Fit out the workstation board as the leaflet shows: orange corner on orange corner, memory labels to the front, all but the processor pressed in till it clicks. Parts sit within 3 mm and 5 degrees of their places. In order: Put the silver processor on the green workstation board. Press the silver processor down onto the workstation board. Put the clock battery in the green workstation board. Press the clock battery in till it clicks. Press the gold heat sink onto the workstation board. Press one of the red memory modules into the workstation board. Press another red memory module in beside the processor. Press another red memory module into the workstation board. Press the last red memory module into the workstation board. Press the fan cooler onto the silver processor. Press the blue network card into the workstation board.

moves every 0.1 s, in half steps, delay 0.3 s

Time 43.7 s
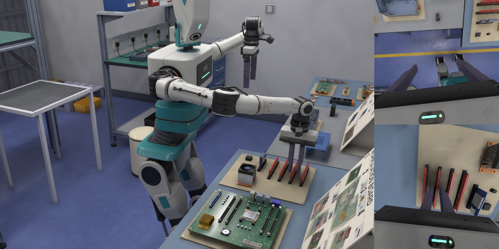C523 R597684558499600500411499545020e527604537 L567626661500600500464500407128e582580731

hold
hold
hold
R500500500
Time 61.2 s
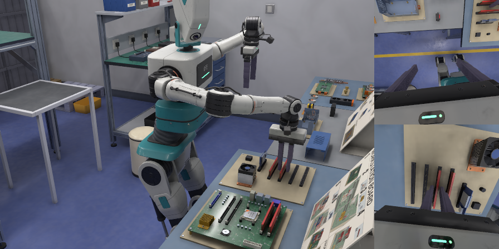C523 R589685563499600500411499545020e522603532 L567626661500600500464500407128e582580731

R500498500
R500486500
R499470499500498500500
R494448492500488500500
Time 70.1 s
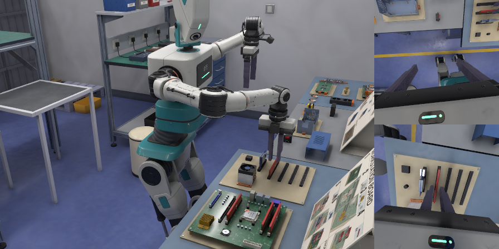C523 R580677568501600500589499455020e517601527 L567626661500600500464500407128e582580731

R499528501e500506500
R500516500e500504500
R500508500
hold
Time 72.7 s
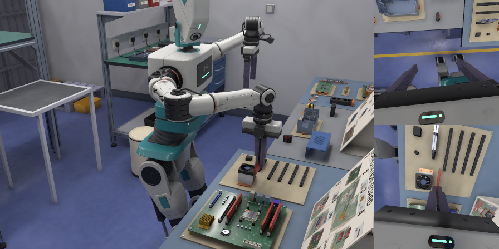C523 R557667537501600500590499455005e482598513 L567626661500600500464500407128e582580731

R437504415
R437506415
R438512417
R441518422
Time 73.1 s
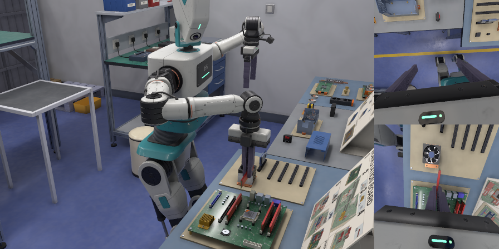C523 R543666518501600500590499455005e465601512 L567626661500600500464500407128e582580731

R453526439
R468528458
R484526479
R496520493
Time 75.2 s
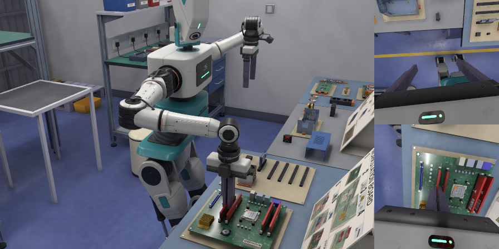C523 R527679497501600500589499455005e454605514 L567626661500600500464500407128e582580731

R500500500499500499508
hold
R500500500500500500500
R500496500
R500486500
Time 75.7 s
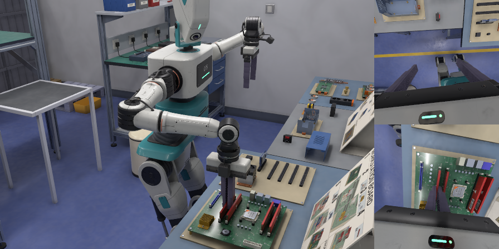C523 R527679497502600499589498455015e453605514 L567626661500600500464500407128e582580731

R500472500
R502450504
R507434515500500500540
R518434539500498500540
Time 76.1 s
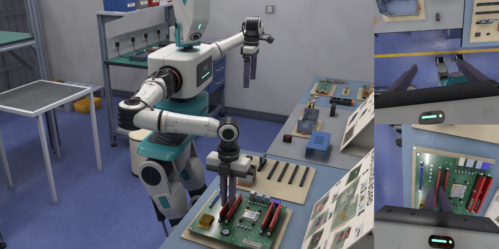C523 R527678497502600499589498455013e453605514 L567626661500600500464500407128e582580731

R529448563501496501540
R538466580501498501540e534484493 Le500500500
R544482591501498501540
R545492595500498500527
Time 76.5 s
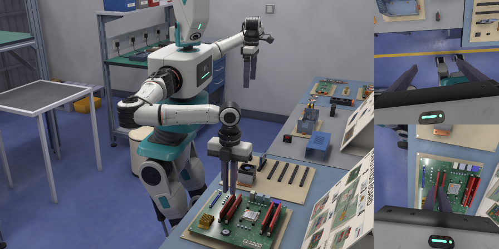C523 R530664503502600499590498456016e455603514 L567626661500600500464500407128e582580731

R542500598501496501500
R544506596
R544512594e564486500
R542518589503498500500e568486504
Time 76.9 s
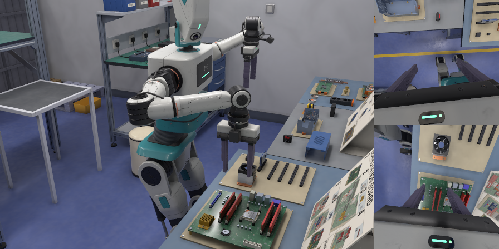C523 R539660523501600499591498458076e466600513 L567626661500600500464500407128e582580731

R538524582
R526530560501498499500
R515530534501498499500
R506526514
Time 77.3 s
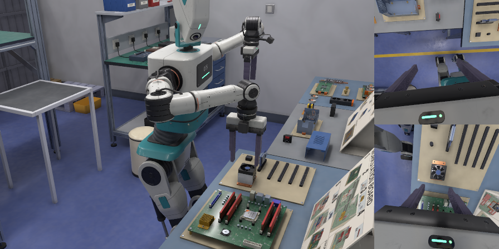C523 R547663541501600499591499459076e477598513 L567626661500600500464500407128e582580731

R503520503
R500510500
hold
R500500500
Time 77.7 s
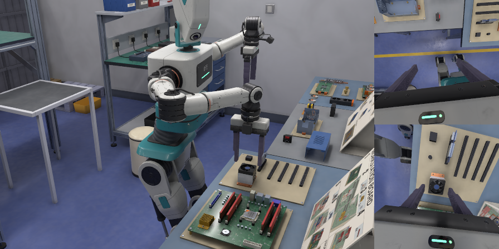C523 R551669550500600500592500460076e485599514 L567626661500600500464500407128e582580731

hold
R500502500
R500512500
R499524499
R499538499500502500500
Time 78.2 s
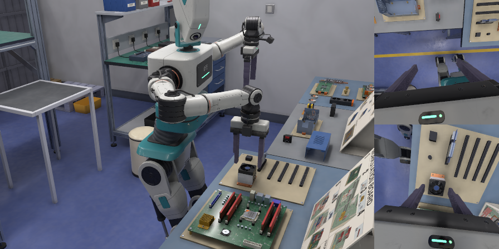C523 R551670550501600500592499460076e485599514 L567626661500600500464500407128e582580731

R500544500
R500536500
R500520500
R500508500
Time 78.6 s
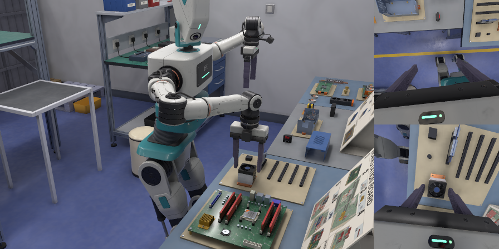C523 R551676550501600500591500459076e485601514 L567626661500600500464500407128e582580731

hold
hold
R500500500500500500460
R500500500500500500460
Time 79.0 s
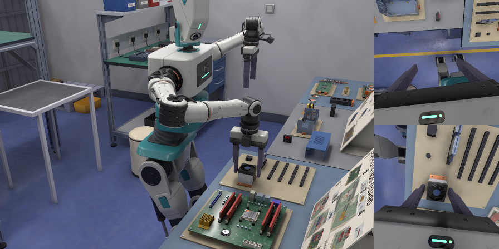C523 R551680550501600500591499459076e485603514 L567626661500600500464500407128e582580731

R500500500500500500460
R500500500500500500460
R500500500500500500490
R500500500500500500490
R500498500500500500490
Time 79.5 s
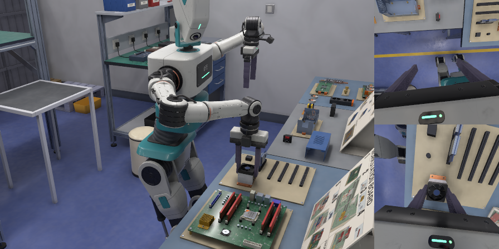C523 R551680550501600500591499459056e485603514 L567626661500600500464500407128e582580731

R500486500
R500472494
R498452473
R496438449
R491440425500502500500
R490452408e463484498
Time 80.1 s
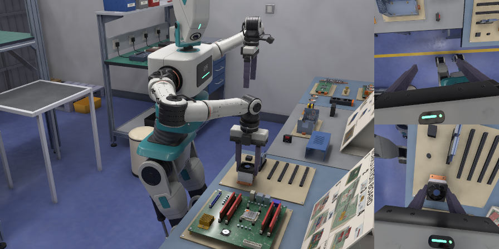C523 R550677549501600500591500459056e483601513 L567626661500600500464500407128e582580731

R489464401499502501500
R487472397
R489480396499502499500
R489486393499504499500
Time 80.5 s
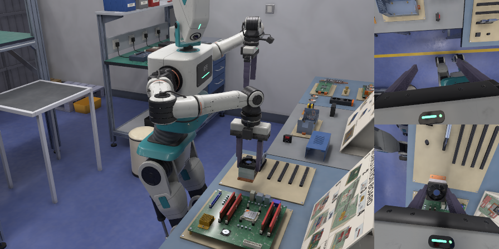C523 R549666534501600501591500458056e477599513 L567626661500600500464500407128e582580731

R489492393
R489500396499502501500
R490512405497502500500
R494520422
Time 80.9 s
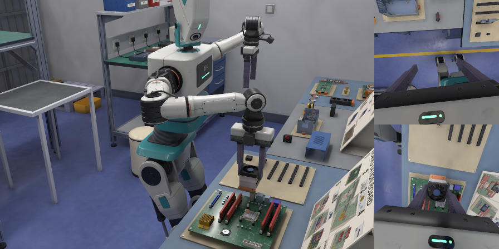C523 R546661509501600501590500456056e471600512 L567626661500600500464500407128e582580731

R496526452
R499526480
R500524497
R500518500
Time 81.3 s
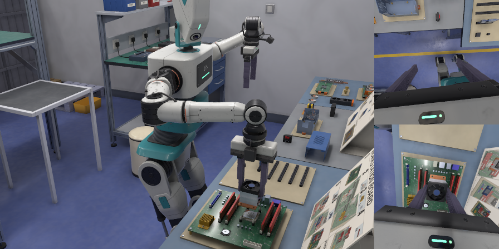C523 R544664491501600501590500456056e472600512 L567626661500600500464500407128e582580731

R500510500
hold
hold
hold
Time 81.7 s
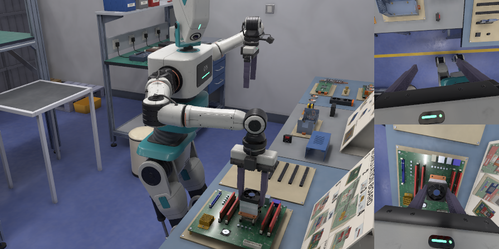C523 R544669489501600500590499456056e472602512 L567626661500600500464500407128e582580731

R501498501500502500500
R501502501
R501512501
R500520500e499496501
R500522500
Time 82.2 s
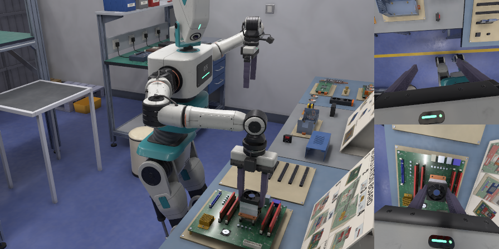C523 R544670489501600500589499455056e473602512 L567626661500600500464500407128e582580731

R500520500
R500524500
R500530500
R500532500
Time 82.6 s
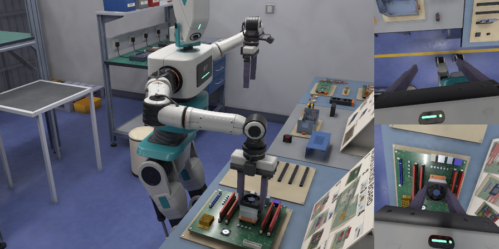C523 R544673489501600500589499455056e473602512 L567626661500600500464500407128e582580731

hold
hold
R500514500
R500502500500500500510
R500500500
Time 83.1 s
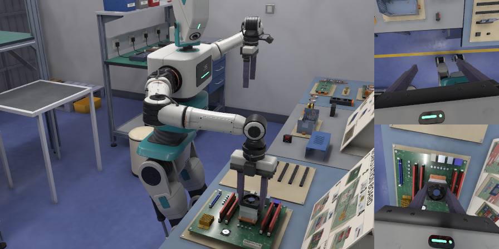C523 R544673489501600500589499455056e473602512 L567626661500600500464500407128e582580731

hold
hold
hold
R500500500
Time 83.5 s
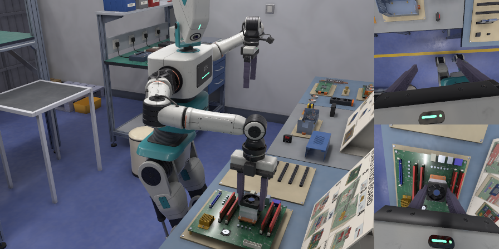C523 R544673489501600500589499455056e473602512 L567626661500600500464500407128e582580731

R500498500
R500486500
R500468500
R502440504
R503418511499500499464
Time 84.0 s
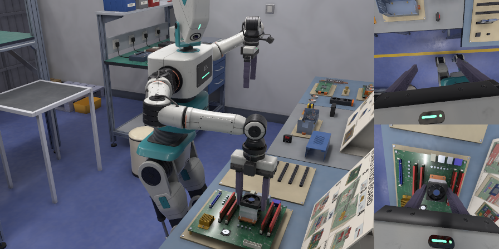C523 R544672489501600500589499455066e473602512 L567626661500600500464500407128e582580731

R509410531
R514416552
R522438576501500501500
R529462594
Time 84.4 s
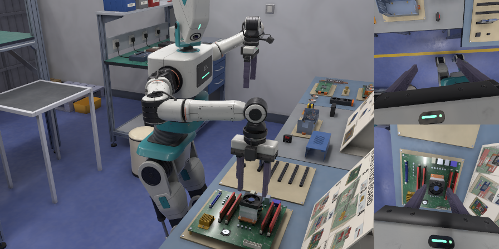C523 R545658490502600499589498455066e472599512 L567626661500600500464500407128e582580731

R533484602e527482503
R531498607
R530508605
R530518605
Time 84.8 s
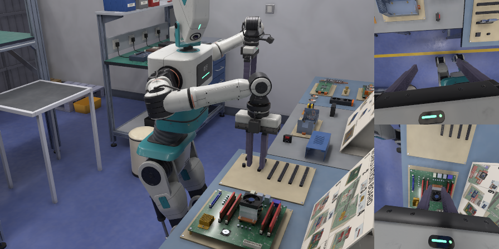C523 R550646508501600499589498455030e475596513 L567626661500600500464500407128e582580731

R531522604
R533524602
R533530602e556494514
R530532602e560494518
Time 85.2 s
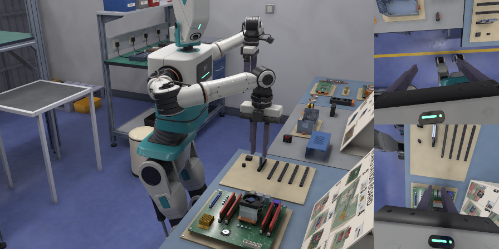C523 R557649534501600499589499455030e485593514 L567626661500600500464500407128e582580731

R530534600501498501500e563498521
R530538600
R528542595
R526542588
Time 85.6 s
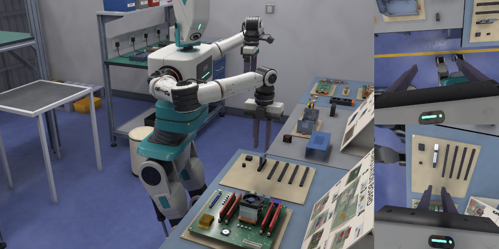C523 R563655553501600499589499455030e495592517 L567626661500600500464500407128e582580731

R519540565
R512536539
R506528517
R502522504
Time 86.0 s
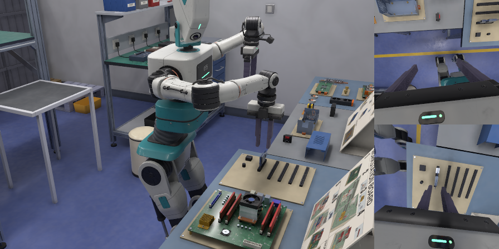C523 R569664573500600499590500456030e511594524 L567626661500600500464500407128e582580731

R500512500501500499500
hold
hold
R500512500
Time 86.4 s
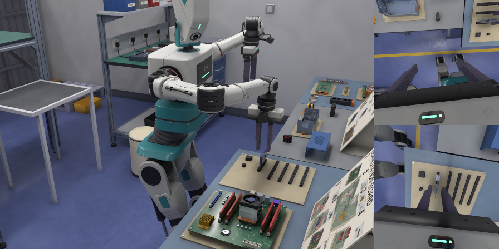C523 R570670577500600500590500455030e515597526 L567626661500600500464500407128e582580731

R500528497500502500500
R500544497
R499550499
R500540500
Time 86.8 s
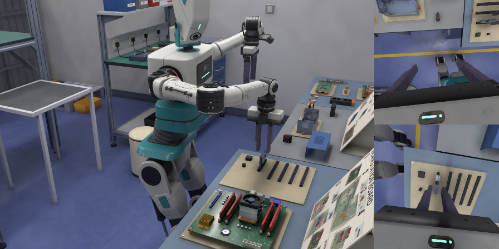C523 R570672577501600500589499455030e514598526 L567626661500600500464500407128e582580731

R500522500
R501508501
R500502500
R500500500
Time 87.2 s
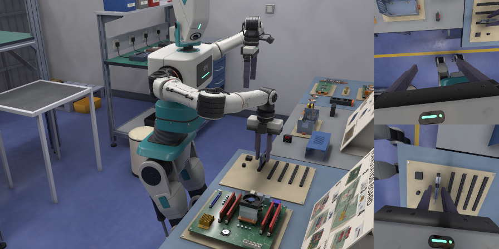C523 R570681576500600500589500455030e515602526 L567626661500600500464500407128e582580731

R500500500500500500470e501494501
Re501492501
hold
hold
hold
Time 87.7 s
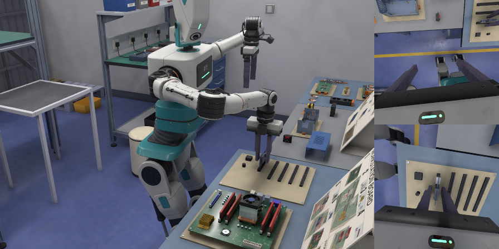C523 R570681576501600500589499455030e515602526 L567626661500600500464500407128e582580731

hold
R500498500
R500488500
R499474499
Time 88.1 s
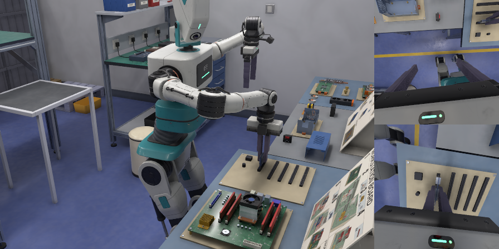C523 R570681576501600500589499455011e515602526 L567626661500600500464500407128e582580731

R493464490
R482458478
R465460456
R449468435
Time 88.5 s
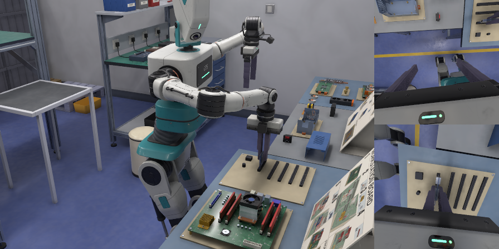C523 R570678576500600500589500455011e514600526 L567626661500600500464500407128e582580731

R440476424
R437482421
R437486421
R437488421
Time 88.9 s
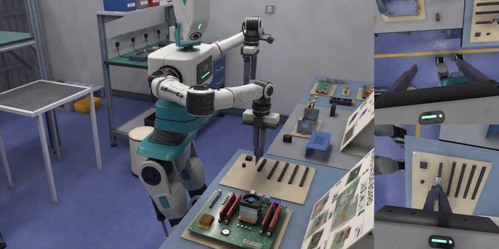C523 R561670565501600500589499455011e499598518 L567626661500600500464500407128e582580731

R436490420
R436494420
R437496418
R437496418
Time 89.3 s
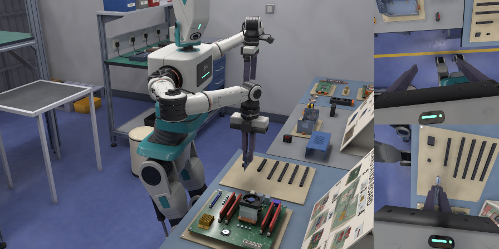C523 R549667550501600500589499455011e483599513 L567626661500600500464500407128e582580731

R436498420
R436500420
R438504422
R443510427499498501500
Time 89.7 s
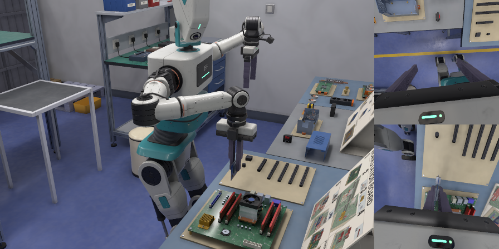C523 R534666530501600500589499455011e457602513 L567626661500600500464500407128e582580731

R455516443
R471520464
R487520482
R497518494
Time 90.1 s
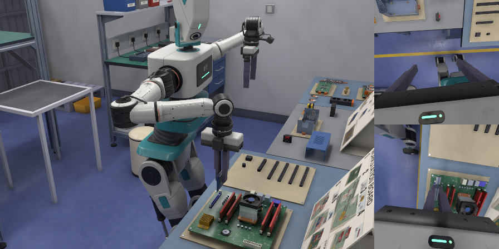C523 R521667513501600500590500455011e444605517 L567626661500600500464500407128e582580731

R500510500
hold
hold
R501500501
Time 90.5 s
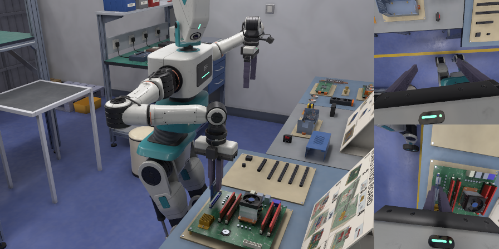C523 R518672510500600500590500455011e443605517 L567626661500600500464500407128e582580731

R501504501
R501514501
R501522501
R500526500
R501526501
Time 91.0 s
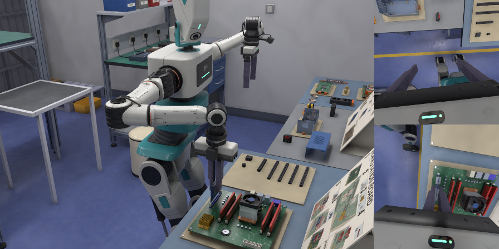C523 R518672510500600500589500455011e443605517 L567626661500600500464500407128e582580731

R501528501
R501526501
R501528501
hold
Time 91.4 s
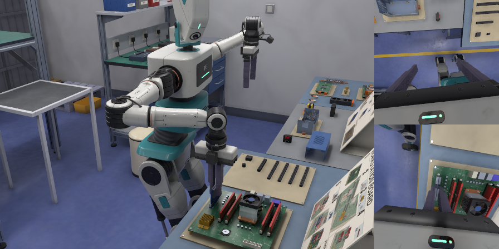C523 R518676510500600499589499455011e443605517 L567626661500600500464500407128e582580731

hold
R500514500500500500500
R500502500500500500513
R500500500
R500500500500500497500
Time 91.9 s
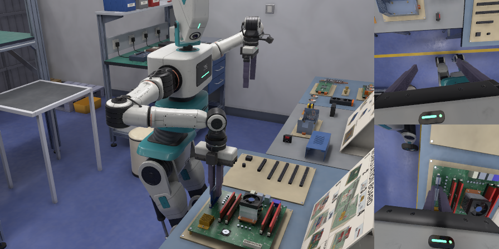C523 R518676510500600499589499455011e443605517 L567626661500600500464500407128e582580731

hold
R500498500
R500488500
R500476500
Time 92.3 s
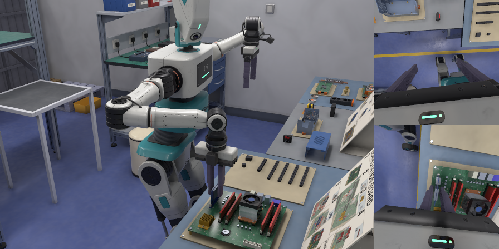C523 R518676510501600500589499455024e443605518 L567626661500600500464500407128e582580731

R500454500
R500434500499500501540
R500420500499500501540
R499412501500500500540
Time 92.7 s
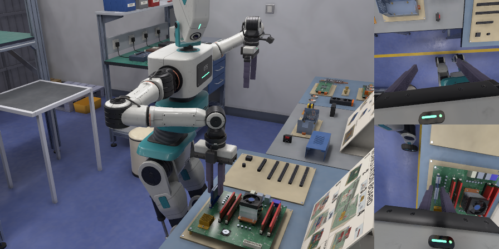C523 R518672510501600500589499455024e442605518 L567626661500600500464500407128e582580731

R492408503501500501540
R483410506501500501540
R472424512500500500540
R464444515500500500540
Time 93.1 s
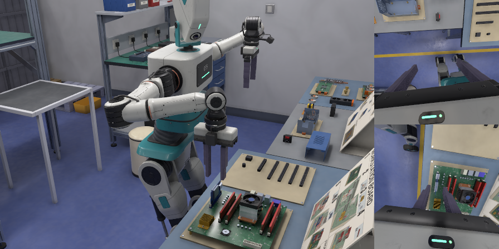C523 R518657510502600499589498455051e443604517 L567626661500600500464500407128e582580731

R466468512501500501540
R475488509501500501540
R487498505500500503526
hold
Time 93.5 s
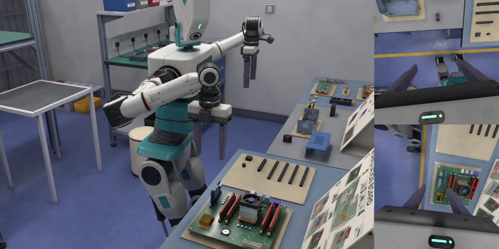C523 R511639513502600499589498455091e442604518 L567626661500600500464500407128e582580731

R500500500500500500500
hold
hold
hold
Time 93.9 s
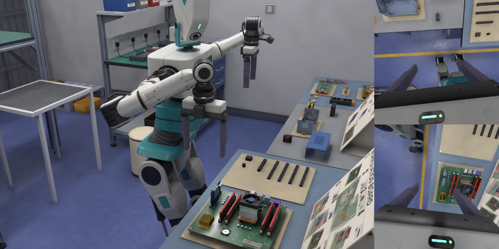C523 R509638514501600499589499455128e441604518 L567626661500600500464500407128e582580731

hold
hold
hold
hold
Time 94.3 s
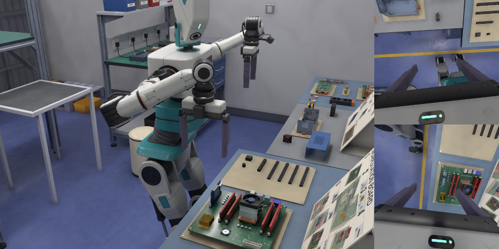C523 R509638514501600499589498455128e441604518 L567626661500600500464500407128e582580731

hold
hold
hold
hold
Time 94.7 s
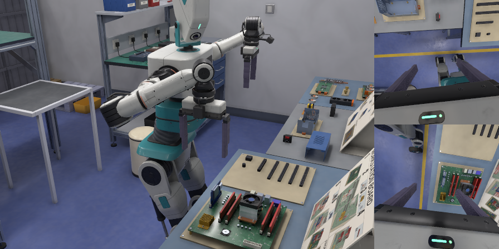C523 R509638514501600499589499455128e441604518 L567626661500600500464500407128e582580731

hold
hold
hold
hold
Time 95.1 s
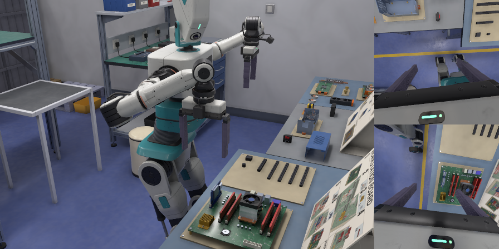C523 R509638514501600499589499455128e441604518 L567626661500600500464500407128e582580731

done
